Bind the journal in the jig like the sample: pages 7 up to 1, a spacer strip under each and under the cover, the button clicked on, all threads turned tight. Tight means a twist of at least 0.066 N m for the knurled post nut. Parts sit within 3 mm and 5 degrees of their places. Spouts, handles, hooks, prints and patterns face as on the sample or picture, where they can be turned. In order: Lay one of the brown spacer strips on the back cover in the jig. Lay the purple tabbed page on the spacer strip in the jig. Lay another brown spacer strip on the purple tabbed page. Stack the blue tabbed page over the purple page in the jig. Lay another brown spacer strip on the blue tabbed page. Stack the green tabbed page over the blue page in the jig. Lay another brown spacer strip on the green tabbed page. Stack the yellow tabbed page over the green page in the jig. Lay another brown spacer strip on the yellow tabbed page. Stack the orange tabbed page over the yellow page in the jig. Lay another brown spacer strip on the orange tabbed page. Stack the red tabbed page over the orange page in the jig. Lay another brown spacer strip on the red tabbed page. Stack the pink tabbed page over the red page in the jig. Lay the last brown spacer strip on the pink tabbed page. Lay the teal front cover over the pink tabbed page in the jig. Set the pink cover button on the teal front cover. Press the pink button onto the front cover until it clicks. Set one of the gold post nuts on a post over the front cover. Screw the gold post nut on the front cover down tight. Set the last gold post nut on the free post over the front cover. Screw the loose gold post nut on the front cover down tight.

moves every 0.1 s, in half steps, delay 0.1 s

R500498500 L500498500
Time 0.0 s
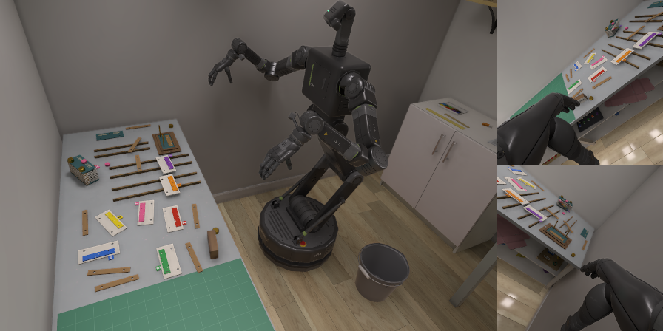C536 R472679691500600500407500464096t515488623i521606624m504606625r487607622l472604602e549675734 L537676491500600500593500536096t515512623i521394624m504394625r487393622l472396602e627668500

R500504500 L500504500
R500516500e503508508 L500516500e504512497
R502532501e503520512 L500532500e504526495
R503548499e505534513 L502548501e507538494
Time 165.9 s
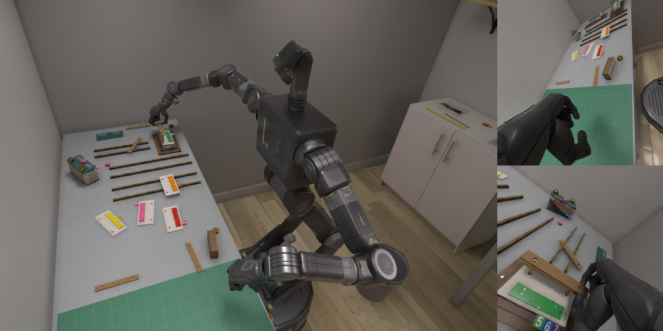C536 R394721631501600495406499465006t517532606i518561608m507545563r490543556l478542551e485646629 L510704387500600500589500455013t517473606i517433608m506457574r490460566l479461560e600682391

R495508496
R497508496
hold
R503500499
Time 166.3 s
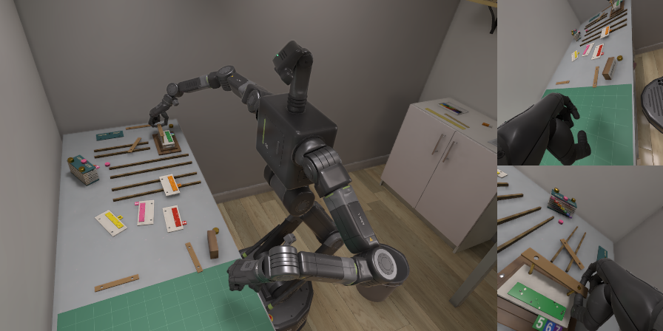C536 R393723631501600495406499465006t518532606i518561608m507545563r490543556l478542551e485647629 L510704387500600500589500455013t517473606i517433608m506457574r490460566l479461560e600682391

R504500500
R503502499
R498502499
R496504498
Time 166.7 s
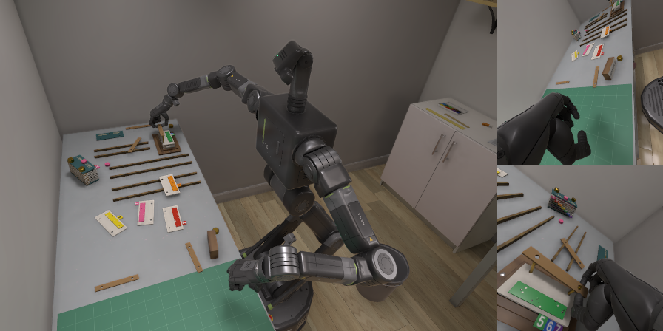C536 R394723631501600495406499465006t518532606i518561608m507545563r490543556l478542551e485647629 L510704387500600500589500455013t517473606i517433608m506457574r490460566l479461560e600682391

hold
hold
hold
hold
R499498497500498500500
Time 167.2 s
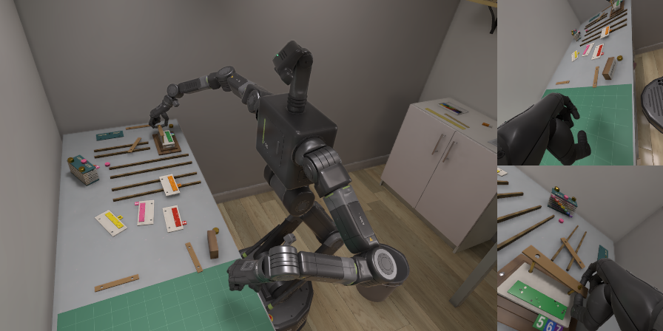C536 R393724631501600495406499465006t518532606i518561608m507545563r490543556l478542551e484648629 L510704387500600500589500455013t517473606i517433608m506457574r490460566l479461560e600682391

hold
R499500497500498500500
hold
R499498497502498501500
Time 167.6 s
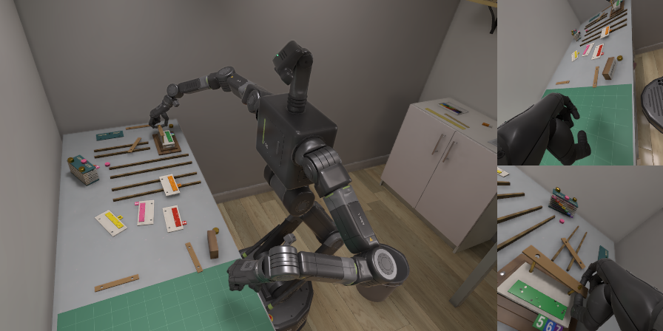C536 R393724631501600495407499464006t518532606i518561608m507545563r490543556l478542551e484648629 L510704387500600500589500455013t517473606i517433608m506457574r490460566l479461560e600682391

R499498497504498502500
R501498498
R501498498504500500500
hold
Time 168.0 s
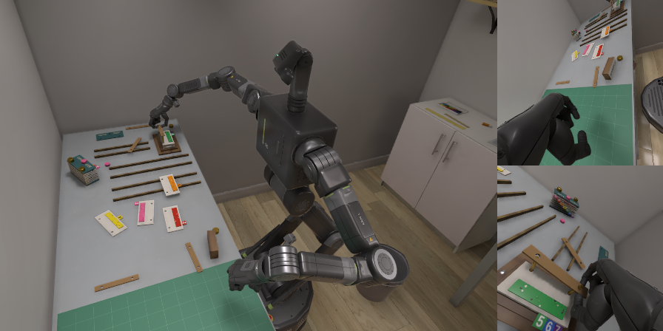C536 R393724631500600497407499463006t518532606i518561608m507545563r490543556l478542551e485647629 L510704387500600500589500455013t517473606i517433608m506457574r490460566l479461560e600682391

hold
hold
R499498497500502500500
hold
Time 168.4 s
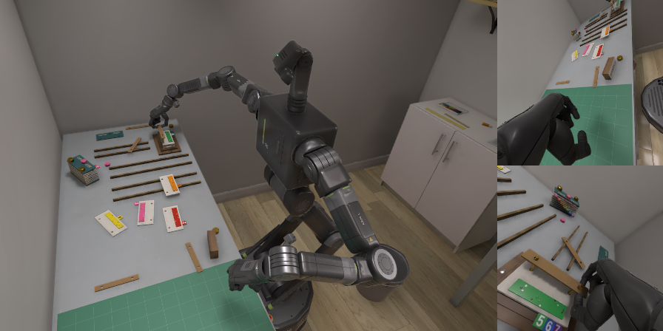C536 R393724631500600498407499463006t518532606i518561608m507545563r490543556l478542551e485647629 L510704387500600500589500455013t517473606i517433608m506457574r490460566l479461560e600682391

R501498498500504500500
R501498498502506501500
hold
R500498496504502502500
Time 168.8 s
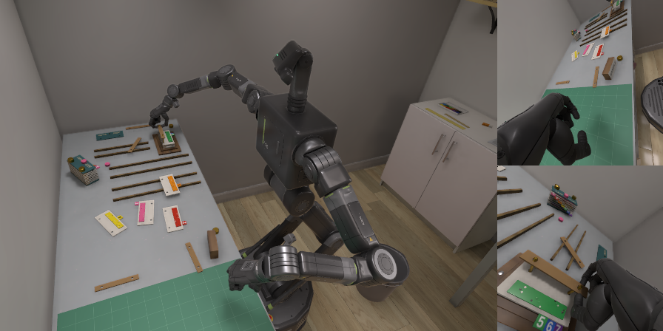C536 R394724631500600499406499466006t518532606i518561608m507545563r490543556l478542551e485646630 L510704387500600500589500455013t517473606i517433608m506457574r490460566l479461560e600682391

R499498497504500502500
R499498497504500502500
hold
hold
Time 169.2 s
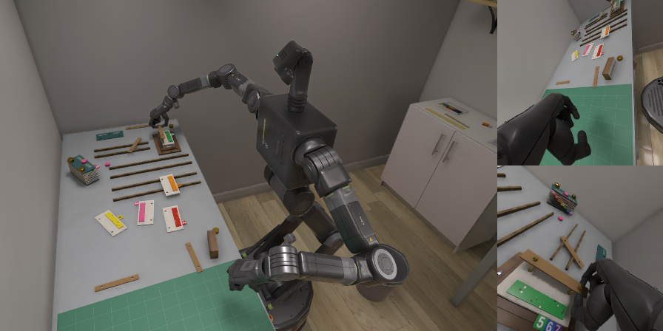C536 R393724631499600501406499466006t518532606i518561608m507545563r490543556l478542551e486645630 L510704387500600500589500455013t517473606i517433608m506457574r490460566l479461560e600682391

hold
R498500499498498499500
R498502499
R498508499498498499500
R498514499
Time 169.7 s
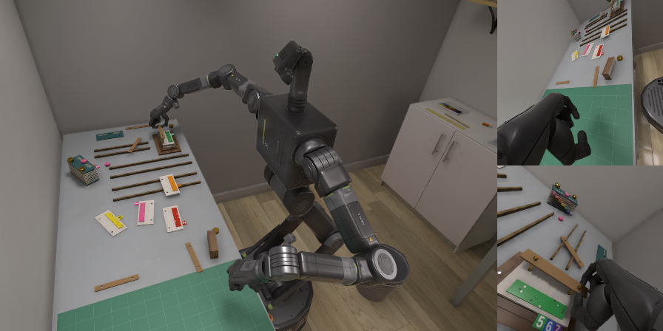C536 R393724631499600500406499465006t518532606i518561608m507545563r490543556l478542551e485646629 L510704387500600500589500455013t517473606i517433608m506457574r490460566l479461560e600682391

R498520499498500499500
R498522499
R499518497
R499512497t500502499i500496498
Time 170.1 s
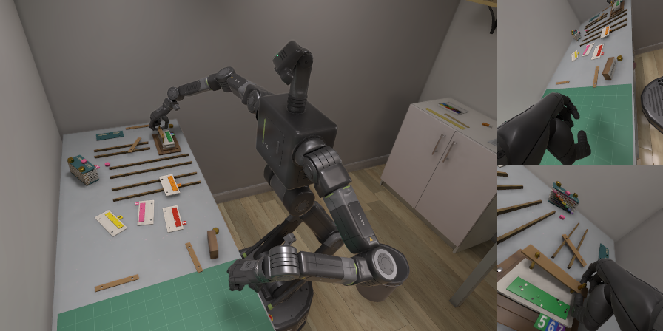C536 R393728631499600499406499465006t518532606i518561607m507545563r490543556l478542551e484650629 L510704387500600500589500455013t517473606i517433608m506457574r490460566l479461560e600682391

Rt500501500i500499500
Rt500499501i500502501
Rt500497500i500504501
Rt500496500i500504500
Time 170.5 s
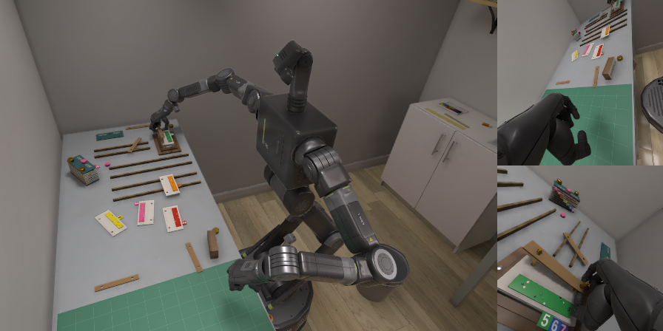C536 R393730631499600499406499465005t518532606i518561607m507545563r490543556l478542551e484650628 L510704387500600500589500455013t517473606i517433608m506457574r490460566l479461560e600682391

Rt500495500i499505500m500499505r500498503l500499501
Rm500499506r500498506l501498505
Rm500500506r500498506l500498504
Rm500500506r500500503l501498506
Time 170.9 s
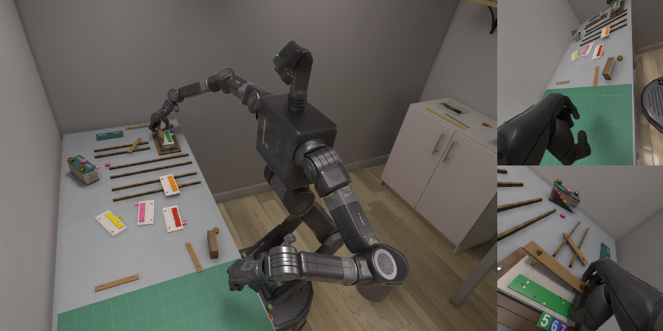C536 R393729631499600499406499465013t518527606i517566608m507544568r490540560l478540554e484650628 L510704387500600500589500455013t517473606i517433608m506457574r490460566l479461560e600682391

Rm500500505r500500502
Rt499500500r500500502l501500504
Rm500500502r500500502l500500502
Rr500500502
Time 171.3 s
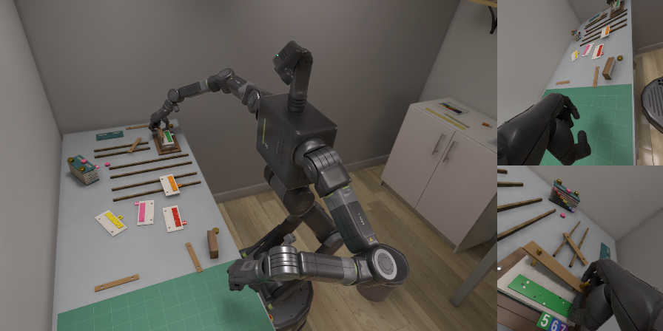C536 R393729631499600499406499465013t517527606i517566608m507544573r490540564l479539559e484650628 L510704387500600500589500455013t517473606i517433608m506457574r490460566l479461560e600682391

Rr500500502
Rt499495500i499506500
Rt499494500
Rt500495500m499500501
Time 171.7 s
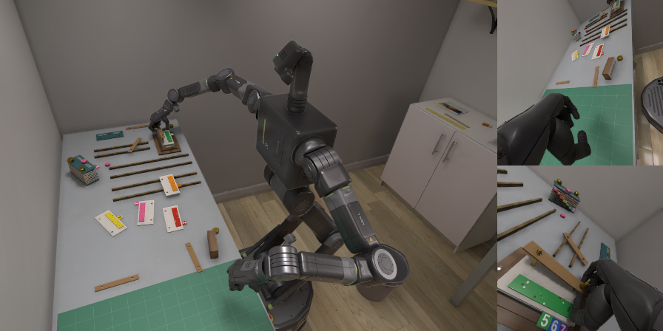C536 R393729631499600499406499465017t517525606i517569608m507544574r490540566l479539559e484650628 L510704387500600500589500455013t517473606i517433608m506457574r490460566l479461560e600682391

hold
hold
hold
R499492497
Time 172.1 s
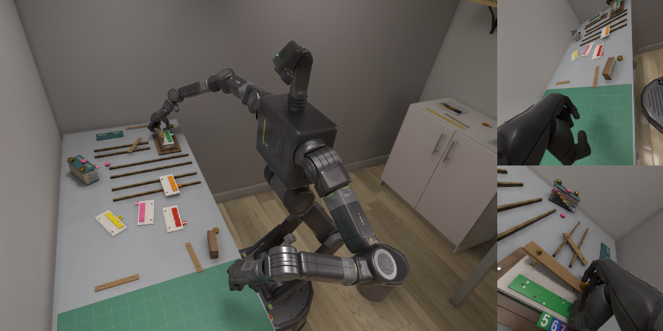C536 R393729631499600499406499465022t517521606i517572608m506543575r490540566l479539559e484650628 L510704387500600500589500455013t517473606i517433608m506457574r490460566l479461560e600682391

R499482497
R498464499
R500450500
R499446502
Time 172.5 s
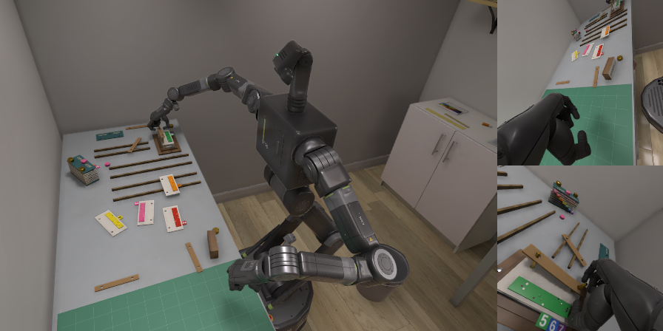C536 R393725631499600499406499465022t517521606i517572608m506543575r490540566l479539559e485646629 L510704387500600500589500455013t517473606i517433608m506457574r490460566l479461560e600682391

R495452506
R488462521
R483470536
R485480537
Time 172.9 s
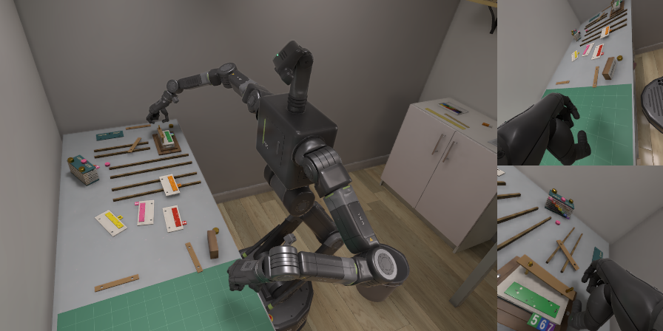C536 R392716634499600499406499465022t517521606i517572608m506543575r490540566l479539559e485645629 L510704387500600500589500455013t517473606i517433608m506457574r490460566l479461560e600682391

R489486528
R494492513
hold
hold
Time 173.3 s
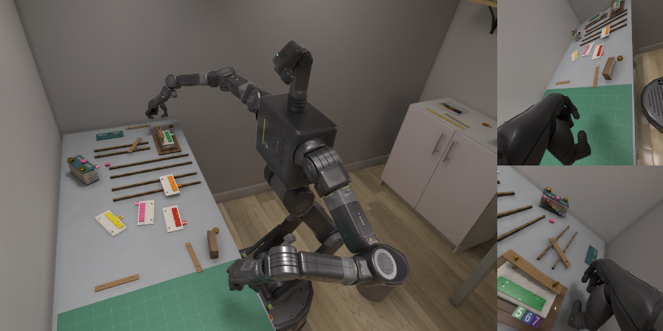C536 R390714639499600499406499465022t517521606i517572608m506544575r490540566l479539559e483648628 L510704387500600500589500455013t517473606i517433608m506457574r490460566l479461560e600682391

hold
hold
R499494497
R499488497
R499480497
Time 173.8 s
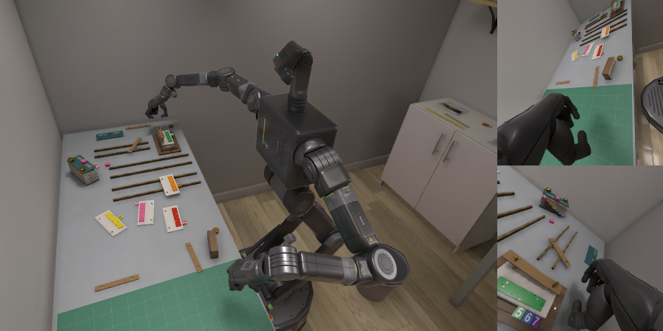C536 R390713639499600499406499465022t517521606i517572608m506544575r490540566l479539559e483648628 L510704387500600500589500455013t517473606i517433608m506457574r490460566l479461560e600682391

R501476498
R499478497
R499484497
hold
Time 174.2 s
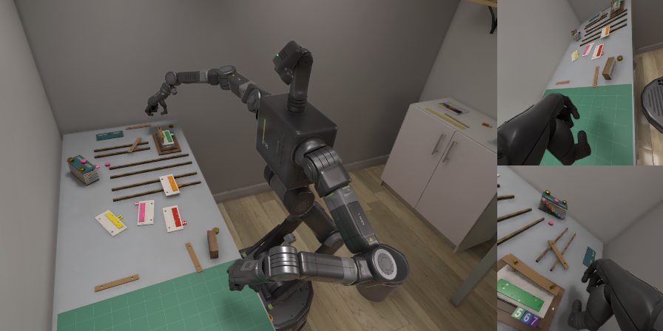C536 R390709639499600499406499465022t517521606i517572608m506544575r490540566l479539559e484646629 L510704387500600500589500455013t517473606i517433608m506457574r490460566l479461560e600682391

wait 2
Ri500501500
Rt513507503i500507503m500500505r500500501
Rt537525501i501528509m499511531r499500517l500499504
Rt548545490i505553501m498554550r496527548l497508529
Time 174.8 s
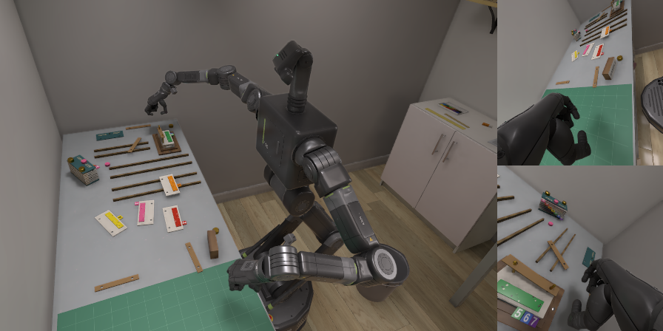C536 R390709639499600499406499465021t525525609i516577610m506543579r490540567l479539560e484646629 L510704387500600500589500455013t517473606i517433608m506457574r490460566l479461560e600682391

Rt536558475i507555490m498598527r492578546l487543544
Rt507559466i509540481m500596493r493597515l479573526
Rt490541473i506515489r496576484l484570499
Rt491519485i503506494m501512492r500525487l494538487
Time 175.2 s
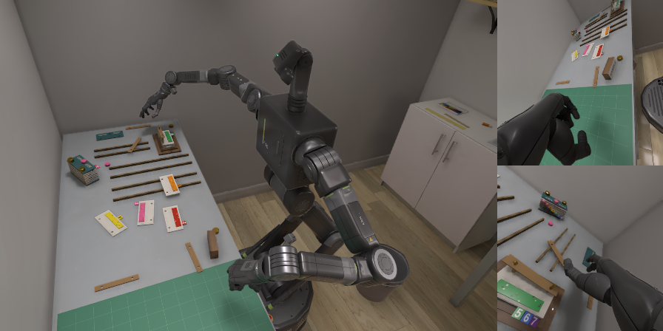C536 R390709639499600499406499465034t570592580i525639601m504643611r482625614l462594603e484646629 L510704387500600500589500455013t517473606i517433608m506457574r490460566l479461560e600682391

Rt494503500i502498502m500491507r501503497l500514491
Rt495492511i502492508m500450522r502473515l501498502
Rt487485518i502478518m501406498r505423507l507458513
Rt478480517i502474518m501408456r507404467l516423492
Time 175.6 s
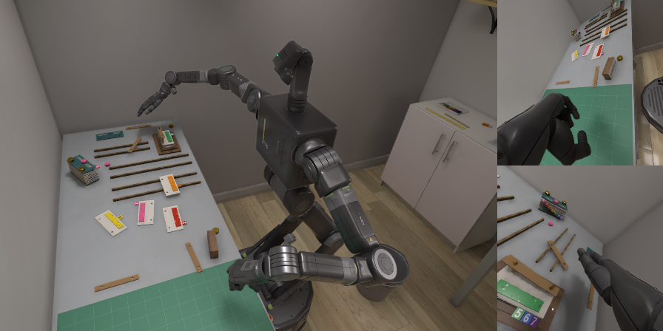C536 R390709639499600499406499465013t557598581i528635605m505616624r484622615l460614594e484646629 L510704387500600500589500455013t517473606i517433608m506457574r490460566l479461560e600682391

Rt477486509m500444442r505433441l516431461
Rt486491504i500490505r502478449l516466455
R499496497t493497501i500496502m500499488l505496471
Rt499497501m500500494l499500490
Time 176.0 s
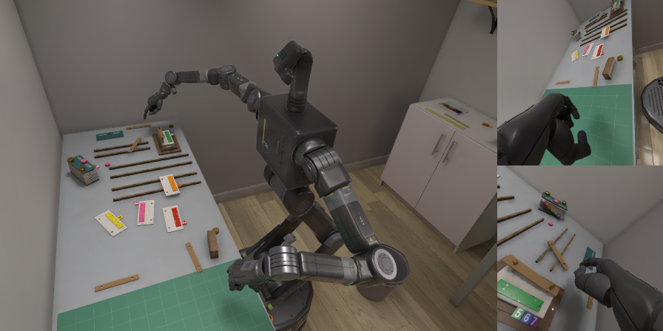C536 R390709639499600499406499465000t534580594i529612621m505539569r490537562l478536562e484646629 L510704387500600500589500455013t517473606i517433608m506457574r490460566l479461560e600682391

Rm500501495r500500498l500501496
R503500495t500498500i500499500r500501499l501500498
R509500491
R517500484
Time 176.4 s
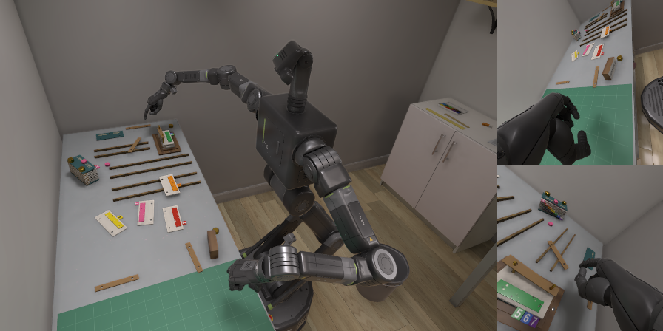C536 R390709639499600499406499465000t533578594i529610621m505540564r490538559l478537555e485644629 L510704387500600500589500455013t517473606i517433608m506457574r490460566l479461560e600682391

R525500474501498498500
R533502467
R540504462500498500500
R544504459500498500500
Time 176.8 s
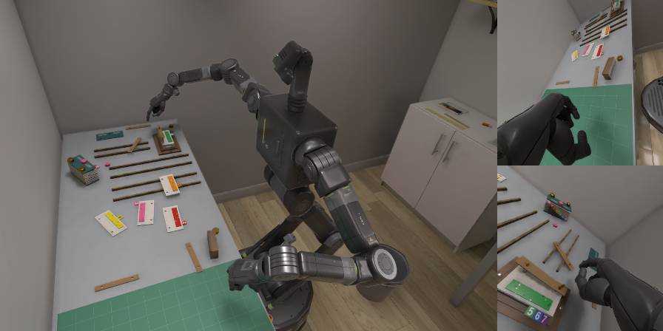C536 R396710634500600499407500464000t533578594i529610621m505540564r490538559l478537555e489634631 L510704387500600500589500455013t517473606i517433608m506457574r490460566l479461560e600682391

R546504460
R544504459500498500500
R544504459500498500500
R544504459501498498500
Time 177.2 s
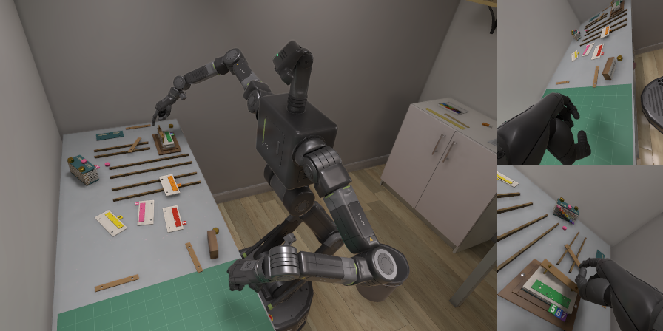C536 R405711626500600499407499463000t533578594i529610621m505540564r490538559l478537555e494624632 L510704387500600500589500455013t517473606i517433608m506457574r490460566l479461560e600682391

R541502460501498498500
R541504460
R539504461500498500500e521482501
R533504467e521488503
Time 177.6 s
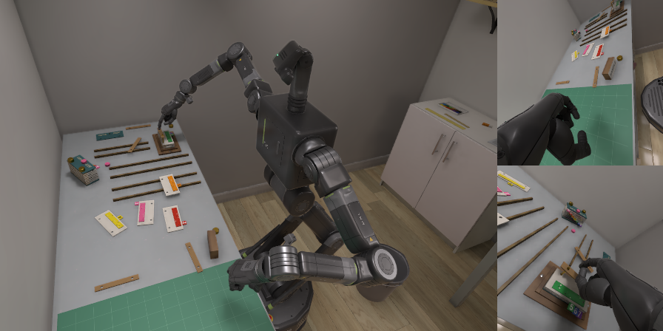C536 R414712618500600500407500462000t533578594i529610621m505540564r490538559l478537555e499618631 L510704387500600500589500455013t517473606i517433608m506457574r490460566l479461560e600682391

R525502474500498500500e513492502
R516500485e507490499
R508502488e503496499
R501502494
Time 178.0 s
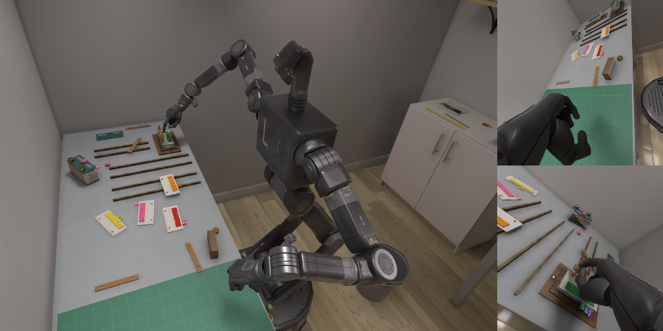C536 R419712614500600500408500461000t533578594i529610621m505540564r490538559l478537555e501616631 L510704387500600500589500455013t517473606i517433608m506457574r490460566l479461560e600682391

R499504497
R498508499
R498512499
R498516499
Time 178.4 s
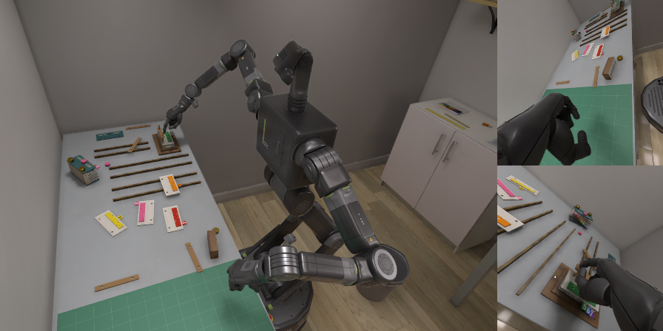C536 R419714613500600500408500461000t533578594i529610621m505540564r490538559l478537555e500617632 L510704387500600500589500455013t517473606i517433608m506457574r490460566l479461560e600682391

R499518497
R499520497
R498518499
R498516499
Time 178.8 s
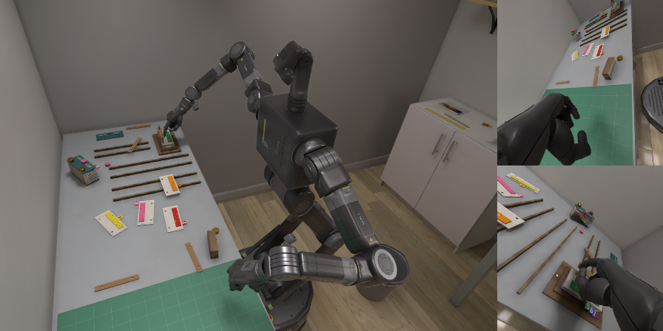C536 R419718613500600500408500461000t533578594i529610621m505540564r490538559l478537555e499620632 L510704387500600500589500455013t517473606i517433608m506457574r490460566l479461560e600682391

R498516499501500498500
R498510499
hold
R501500498
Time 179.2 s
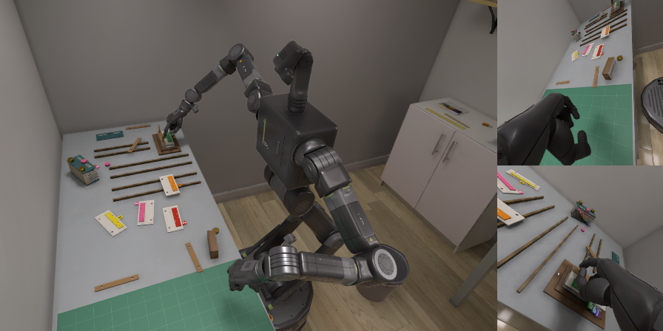C536 R419720614500600500408500461000t533578594i529610621m505540564r490538559l478537555e498622632 L510704387500600500589500455013t517473606i517433608m506457574r490460566l479461560e600682391

hold
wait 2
R496496498
R496490498
R498482499
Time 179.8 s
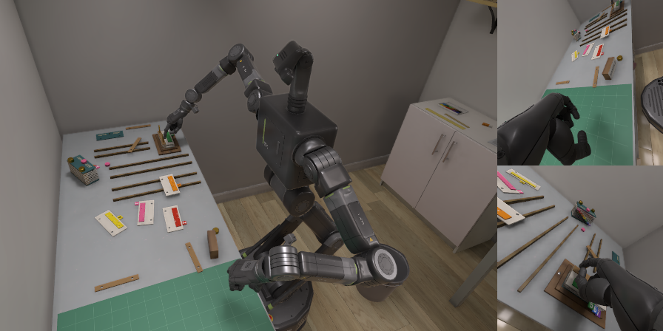C536 R419720613500600500408500461000t533578594i529610621m505540564r490538559l478537555e498621632 L510704387500600500589500455013t517473606i517433608m506457574r490460566l479461560e600682391

R501474498
R499470497
R499470497
R499476497
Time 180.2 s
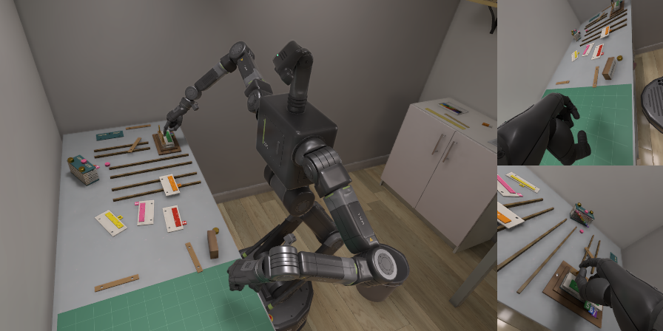C536 R419715613500600500408500461000t533578594i529610621m505540564r490538559l478537555e500618632 L510704387500600500589500455013t517473606i517433608m506457574r490460566l479461560e600682391

R498484499
R496492498
hold
hold
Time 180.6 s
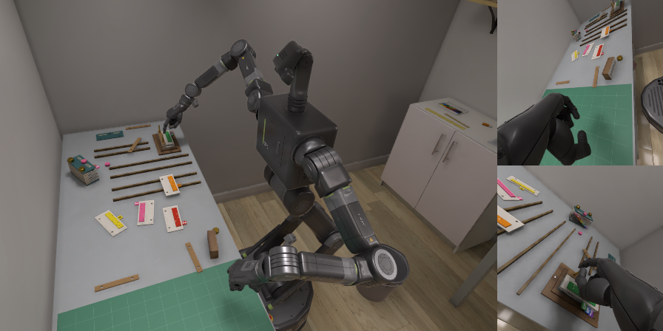C536 R419712613500600500408500461000t533578594i529610621m505540564r490538559l478537555e501616632 L510704387500600500589500455013t517473606i517433608m506457574r490460566l479461560e600682391

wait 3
Rt500499502i499500500
Rt499485515i496499501m500501502
Rt494455530i491498502m501501505r500500502l500501501
Rt489429528i489496502m501502507r500501505l500501503
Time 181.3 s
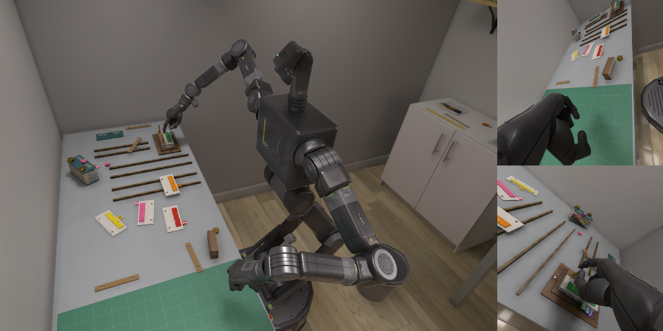C536 R419712613500600500408500461000t531562611i525610622m505541566r490538559l478537555e501617632 L510704387500600500589500455013t517473606i517433608m506457574r490460566l479461560e600682391

Rt486429514m501501506l501500502
Rt488451500i495497501m500502505l500501504
Rt492476495m500502504l500501503
Rr500501501
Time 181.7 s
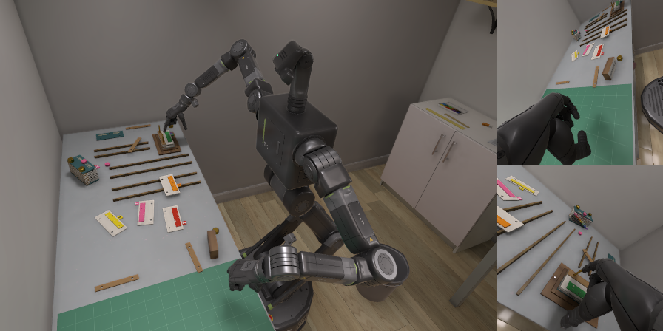C536 R419712613500600500408500461068t516491624i516606624m506543573r490539564l478538559e501617632 L510704387500600500589500455013t517473606i517433608m506457574r490460566l479461560e600682391

Rr500501501
Rt500498500r500501501l501500500
Rr500501501
Re508510506
R498500495t500511501i500496501r500500501
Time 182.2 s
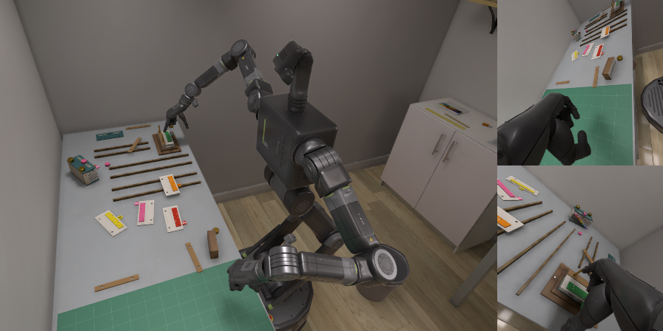C536 R419712613500600500408500461072t515487623i515605624m506544575r490540565l479539560e501617632 L510704387500600500589500455013t517473606i517433608m506457574r490460566l479461560e600682391

R494500484500498500500t500516502i500491502
R490500466500496500500t500515498i500489501
R480498444500494500500t500511493i500487496
R473498423500494500500t500509489i499489492
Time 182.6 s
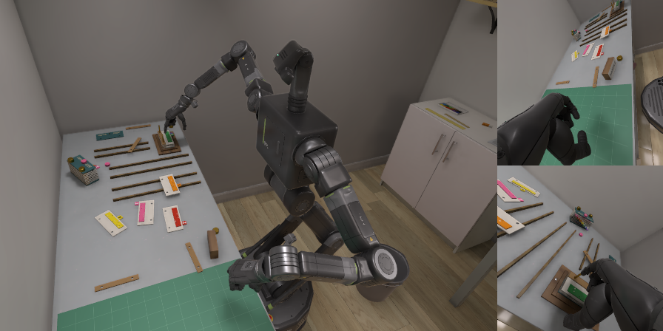C536 R418712609500600500409500460050t515504623i516594626m506544575r490540566l479539560e498617631 L510704387500600500589500455013t517473606i517433608m506457574r490460566l479461560e600682391

R465500401500492500500t500503495e446500479
R461500386500490500500t500503494i500496492e446520483
R459500376500488500500t500504497i501497499m500500499e451550492
R458498378499488502500t500501497i500500499e467602509
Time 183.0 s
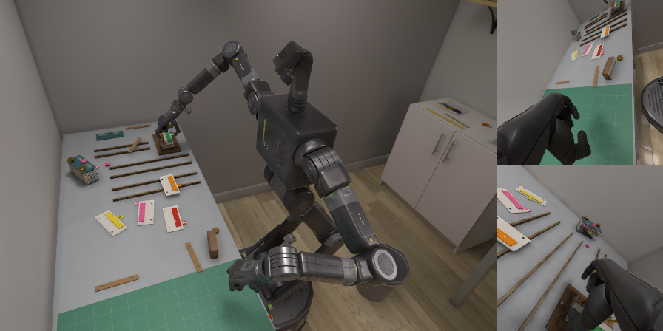C536 R411713589501600500411501454038t515511614i515583616m506544575r490540566l479539560e487621628 L510704387500600500589500455013t517473606i517433608m506457574r490460566l479461560e600682391

R462498393499490502500i500499498e486658515 Le500498500
R465496410498494504500e496694505
R466498417499494502500m500500501e482694472
R460496394498490504500
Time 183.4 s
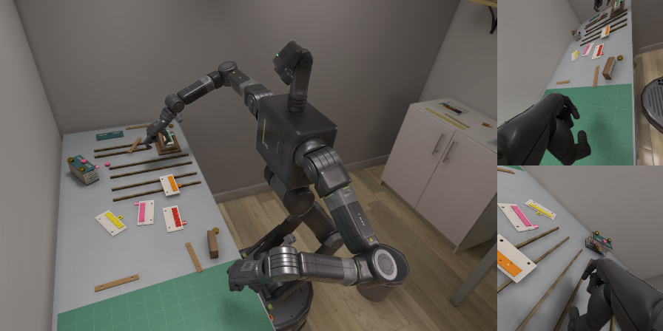C536 R404713569500600500414500448037t515511612i515582614m506544574r490540566l479539560e484656628 L510704387500600500589500455013t517473606i517433608m506457574r490460566l479461560e600682391

R456498377499488502500
R456498368500488500500
R455498370500488500500
R457498371499488502500
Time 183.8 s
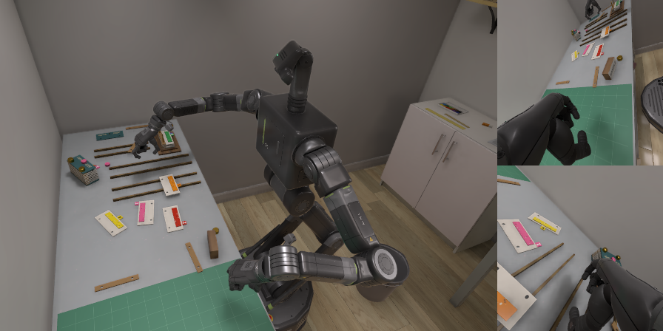C536 R396713545500600499419499442037t515511612i515582614m506544575r490540566l479539560e470678608 L510704387501600500589500455013t517473606i517433608m506457574r490460566l479461560e600682391

R458498374499488502500
R459498376499488502500
R458500378499488502500
R458504378498488504500
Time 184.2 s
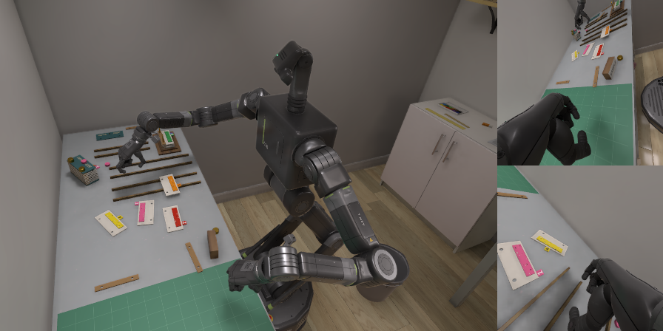C536 R387713519499600499424499435037t515511612i515582614m506544575r490540566l479539560e458683585 L510704387501600500589500455013t517473606i517433608m506457574r490460566l479461560e600682391

R458510378498490504500
R458524378499490502500
R461540386497490501500
R468550405497492501500
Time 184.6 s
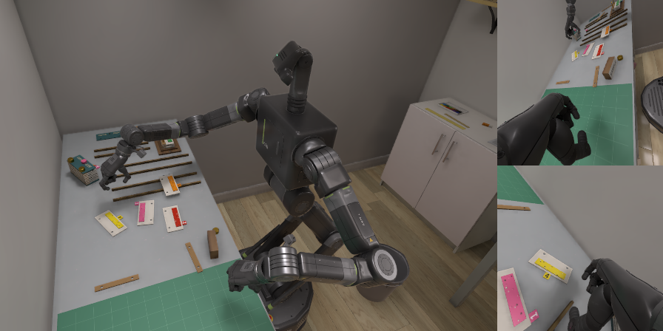C536 R378716494499600499429498429037t515511612i515582614m506544575r490540566l479539560e451681561 L510704387501600500589500455013t517473606i517433608m506457574r490460566l479461560e600682391

R475554426499494502500
R484542455498496504500
R489532477
R494522493
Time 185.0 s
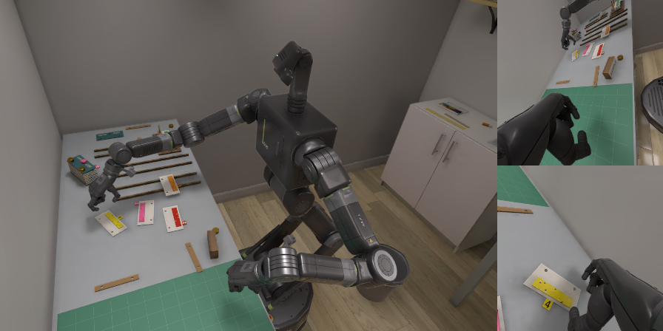C536 R374726479498600498433497426037t515511612i515582614m506544575r490540566l479539560e450679547 L510704387501600500589500455013t517473606i517433608m506457574r490460566l479461560e600682391

R499514502
R501510503500500500500
hold
hold
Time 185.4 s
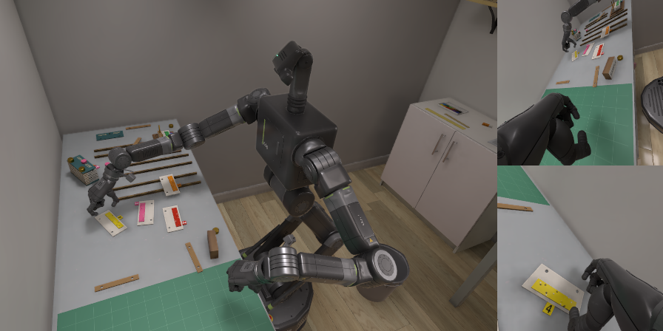C536 R373729479498600498433497426037t515511612i515582614m506544575r490540566l479539560e451680546 L510704387501600500589500455013t517473606i517433608m506457574r490460566l479461560e600682391

hold
hold
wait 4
R502498505
R503498508
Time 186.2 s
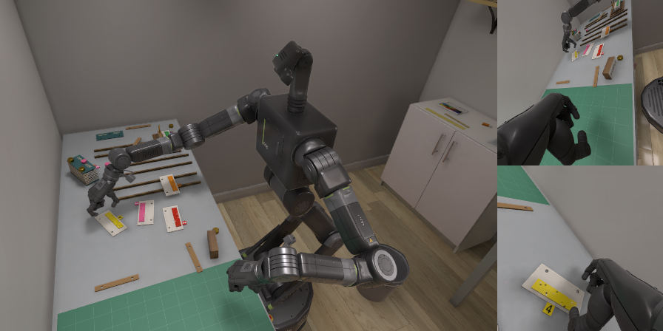C536 R373729479498600498433497426037t515511612i515582614m506544575r490540566l479539560e451680546 L510704387501600500589500455013t517473606i517433608m506457574r490460566l479461560e600682391

hold
hold
hold
R506498496t500498503i500503504
